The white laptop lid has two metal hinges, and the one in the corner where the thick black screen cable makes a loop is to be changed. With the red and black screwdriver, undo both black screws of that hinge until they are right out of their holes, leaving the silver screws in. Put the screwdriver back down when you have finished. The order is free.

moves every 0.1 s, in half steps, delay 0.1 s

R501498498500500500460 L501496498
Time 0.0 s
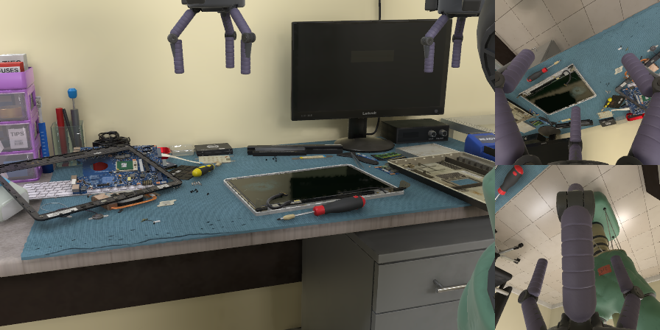C516 R588520463500600500597500525102e636425397 L490517442500600500403500475102e506426360

R487508502500506500460
R463524510500518500460
R431546517500532500500
R406564526500544500471 L501498498
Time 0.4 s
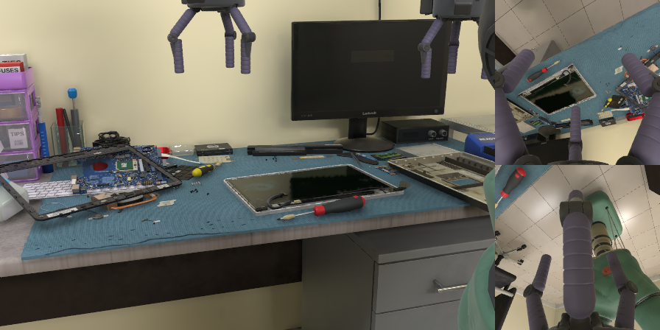C516 R585523464500600500598500520082e634426399 L490517442500600500403500475102e506426360

R393578530500554500500
R385586531502560501500
R385590531502566501500
R385592531502570501500
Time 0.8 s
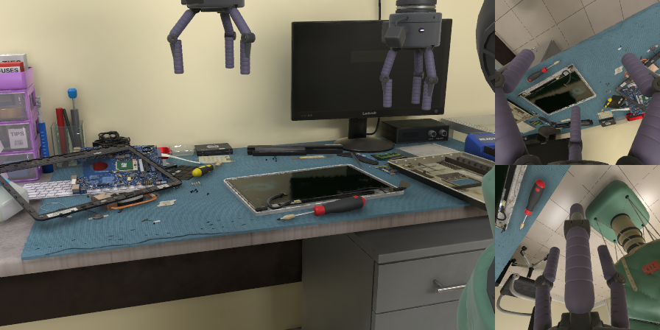C516 R568535469500600499600500490062e622435408 L490517442500600500403500475102e506426360

R388596530502578501500
R393600531502586501500
R399606527502598501500
R409612526502612501500
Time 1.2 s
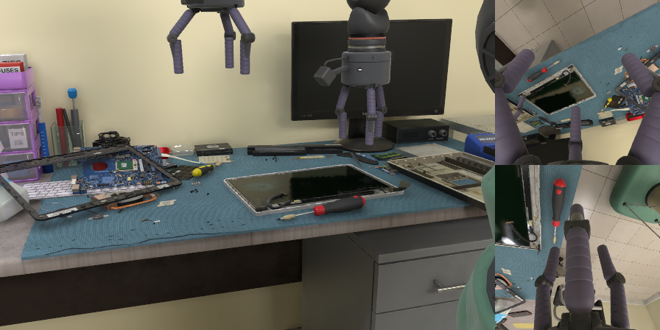C516 R550551474501600499586499449061e606451415 L490517442500600500403500475102e506426360

R430604519502612501500
R454588514502602501500
R476558507504576502500
R490530501504546502500
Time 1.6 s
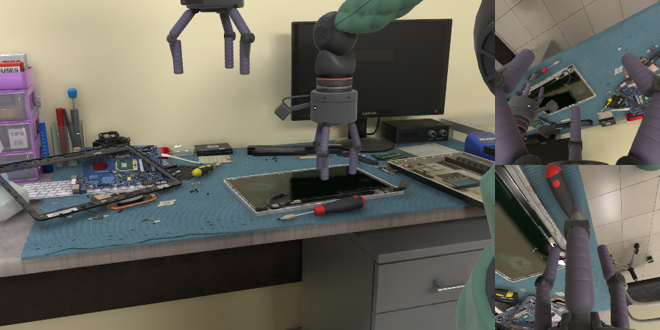C516 R539567478501600499544499410061e594468419 L489517442500600500403500475102e506426360

R498510499
hold
hold
hold
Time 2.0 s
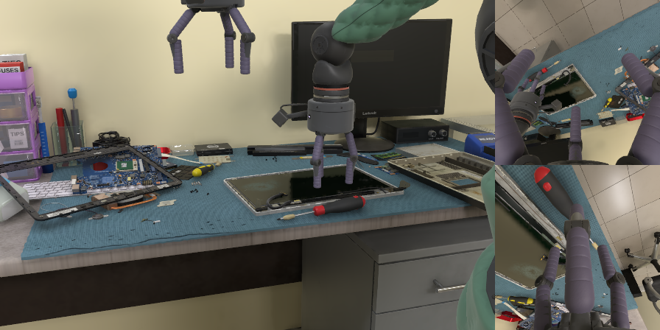C516 R538570478500600500531500405061e593472420 L490517442500600500403500475102e506426360

R504516497
R504536497
R505562496
R504574497
R504572497500498500500
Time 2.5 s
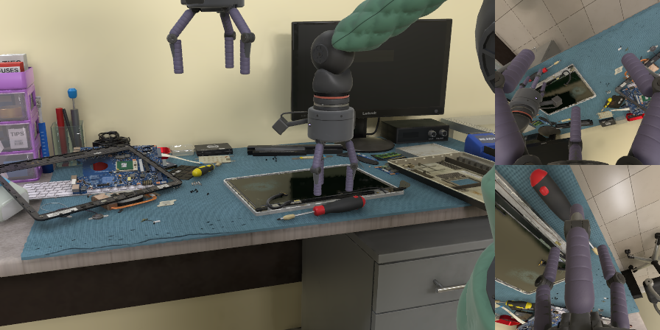C516 R538575478500600500531500405061e592475420 L490517442500600500403500475102e506426360

R504560497
R504536497
R503516499
hold
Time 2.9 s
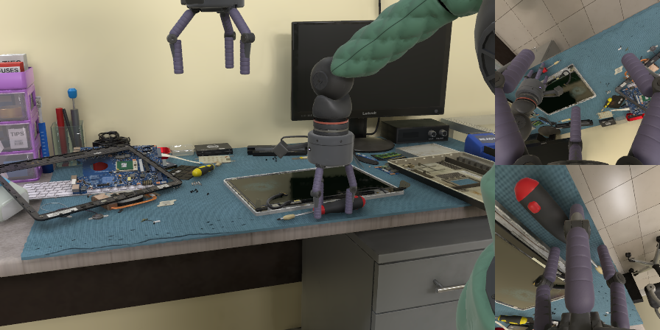C516 R538586478500600500532500405061e591482422 L490517442500600500403500475102e506426360

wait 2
R502498496500500500460
R502498496500500500460
R502498496500500500460
hold
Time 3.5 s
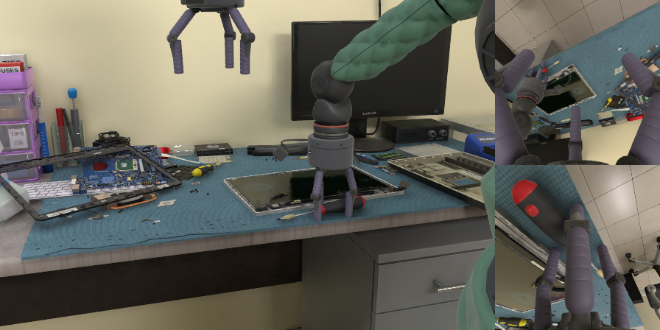C516 R538587478500600500532500405061e591482422 L490517442500600500403500475102e506426360

R504498497500500500460
R504500497500500500460
R503502499500500500468
R503502499
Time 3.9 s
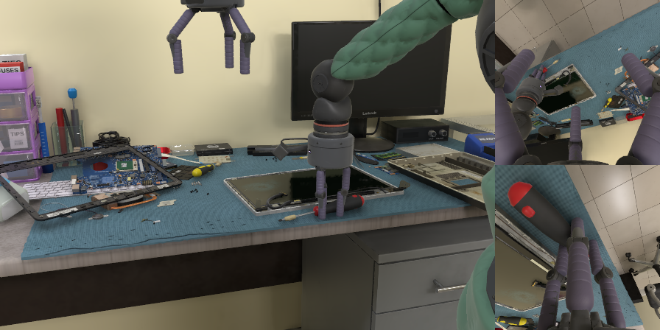C516 R538586477500600500532500405029e591482422 L490517442500600500403500475102e506426360

hold
hold
R503472499 L510500510502500496460
R503444499499494502500 L517504523503500490460
R502424501500462509500 L528508536506500485460
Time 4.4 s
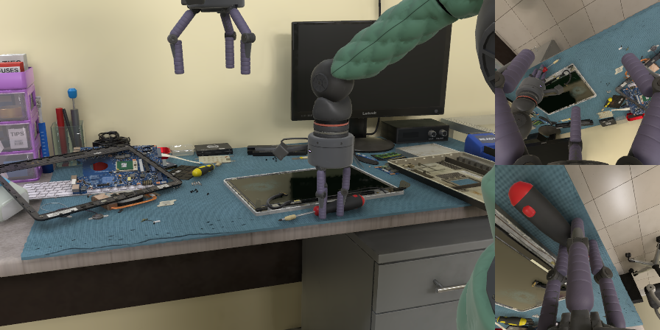C516 R538585477500600500532500405029e591482422 L490517443501600500403501475102e506426360

R500422500499426518500 L534510543508500481500
R499434497502398526500 L538514548509500480460
R498442499503384531500 L539516550508500477475
R498448499510380533500 L540516549509500475500
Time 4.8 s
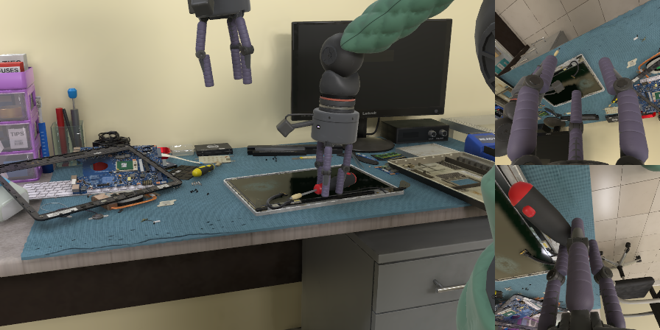C516 R538574478491600498565505424029e595473421 L495519450511599504404512476052e505429365

R499452502513380534500 L538516548509500475500
R497456501519384536500 L538518543509500475500
R499458502523386537500 L537520541511500476500
R500462500526386539500 L538520539512500474500
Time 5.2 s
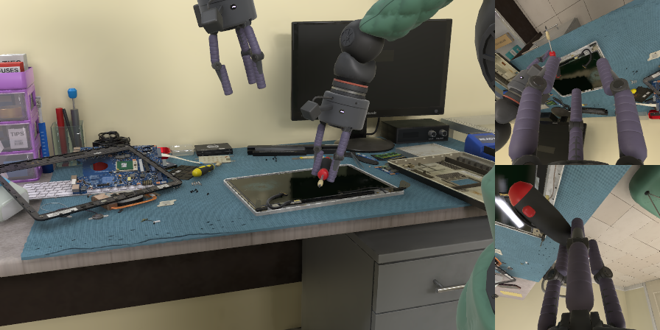C516 R537567478475597494595524480029e602467422 L501523457525597508406526477051e504434371

R497464501533388540500 L537520536510500473500
R498468499537390541500 L536520533510500473500
R497472501542392543500 L536522531509500475500
R499474502547394544500 L536522526509498475500
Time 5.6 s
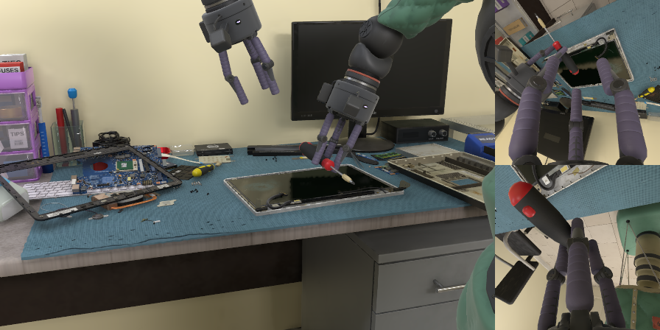C516 R536562478459591490581541542029e608464423 L506527464538592513411540478051e502439375

R500478500550396545500 L534522525509498475500
R500480500557400547500 L535524524510498473500
R498484499561402547500 L534526521510500473500
R498488499564406546500 L535526519511500476500
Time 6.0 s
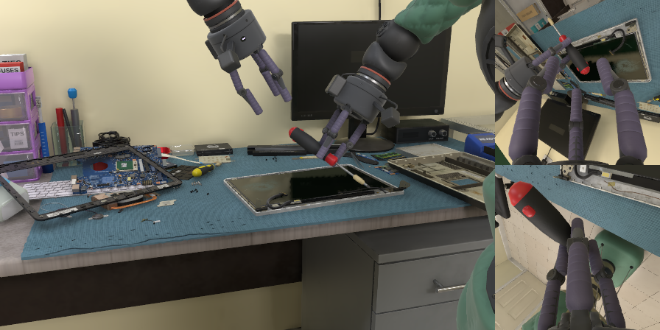C516 R536559478444582486532537587029e613464424 L512531468550585517418553480051e501444378

R498492499561416542500 L531524514510500478500
R501494498555428537500 L527520510508500481500
R501496498540450526500 L519514506506500485500
R501496498524472518500
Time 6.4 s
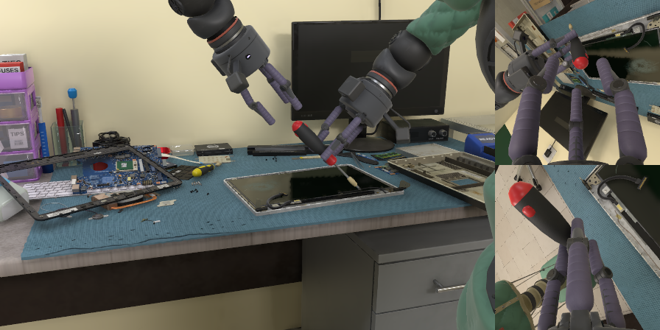C516 R536558479434573483484508598029e616467426 L516535470560577521425563483051e499448381

hold
R501496498
hold
hold
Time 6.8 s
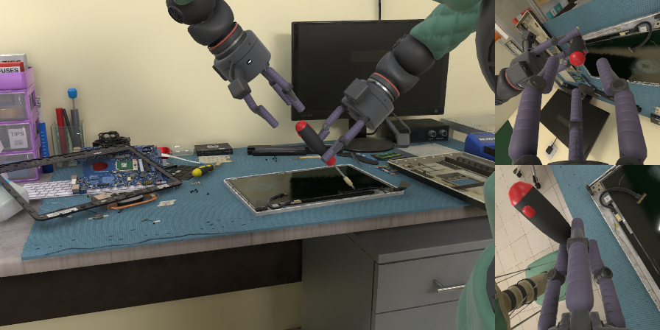C516 R535558479431570483476500597029e617468426 L517536471562575522426566483051e499450382

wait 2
R504494497 L505494496
R505492496
L505494496
hold
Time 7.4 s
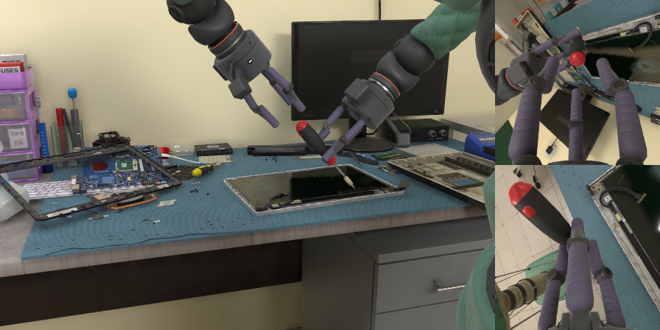C516 R536558478431570483476500597029e618468426 L517536471562575522426566483051e499450381

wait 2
L511506501
L520518504
L533532506
L540540510
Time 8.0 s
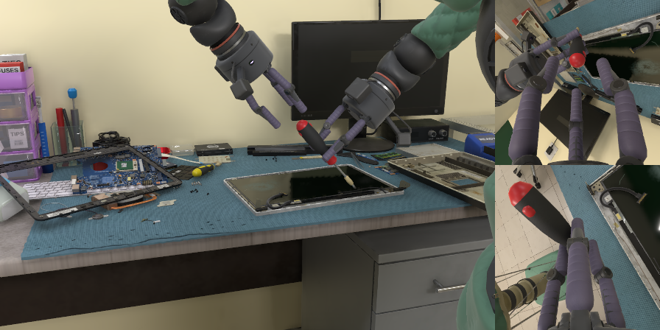C516 R536558478431570483476500597029e618467426 L518537471562575521426566483051e499450382

L543544512
L545546513
L539540512
L532532508
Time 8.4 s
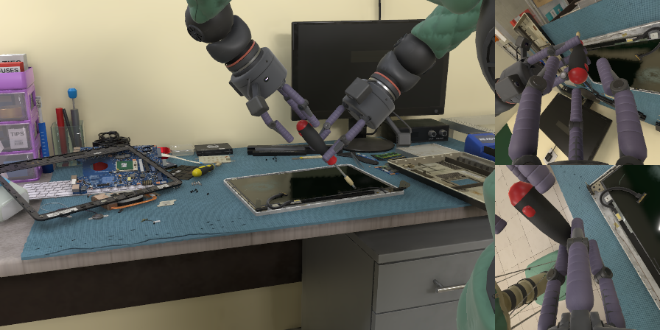C516 R536558478431570483476500597029e618468426 L525544473562575521426566483051e501453385

L520520504
hold
hold
hold
